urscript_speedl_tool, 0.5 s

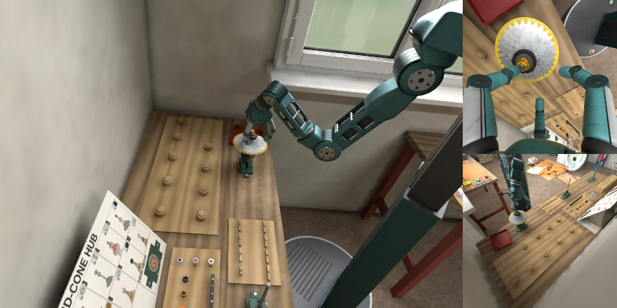R 166 702 914, 0 100 0, 38 0 -92, 76, tips 0 -47 153, 39 23 152, -40 23 152. Base. Camera 914, 7 66 75, 99 -11 0

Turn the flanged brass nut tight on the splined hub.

speedl(in_tool([0.031, 0.006, 0.000, 0.00, 0.00, 0.00]), a=5)
rq_move(145)
set_thumb([0.000, 0.016, -0.003])
set_index([0.000, 0.000, 0.000])
set_middle([0.000, 0.000, 0.000])
set_base([0.001, 0.000, -0.002])
